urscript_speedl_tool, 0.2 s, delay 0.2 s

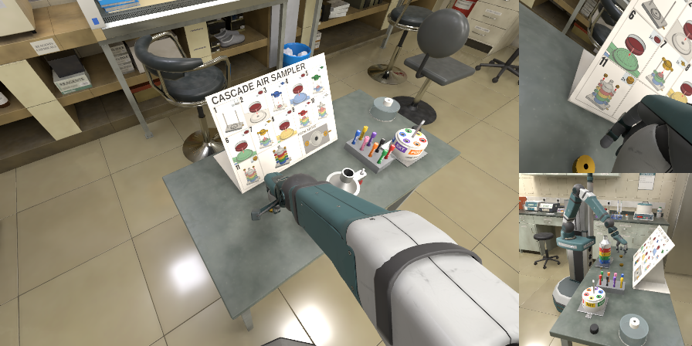R 37 575 347, 0 100 0, -22 0 98, 24, tips 15 19 124, 15 74 125, 6 43 74. Base. Head 70 52. Camera 1422, 0 79 62, 100 0 0

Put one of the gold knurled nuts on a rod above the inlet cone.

speedl(in_tool([0.000, 0.002, 0.082, 0.00, 0.00, 0.00]), a=5)
rq_move(190)
set_thumb([0.000, 0.000, 0.000])
set_index([0.000, 0.000, 0.000])
set_middle([0.000, 0.000, 0.000])
set_base([0.000, 0.000, 0.00])
set_head([0.00, 0.00])
